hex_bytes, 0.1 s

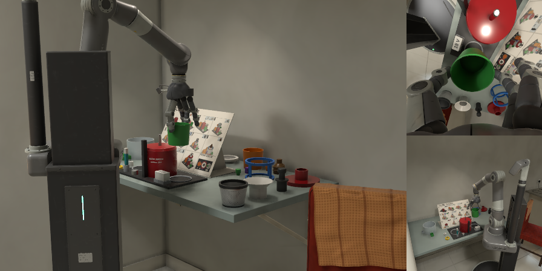R -101 338 2162, -1 100 0, 47 0 88, 86, tips 0 -59 176, 30 95 176, 0 50 178, -30 97 176. Base. Camera 1317, 0 17 98, 100 1 0

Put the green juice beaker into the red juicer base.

7F97F8929800800800891800800800800800800800800800800800800800800800
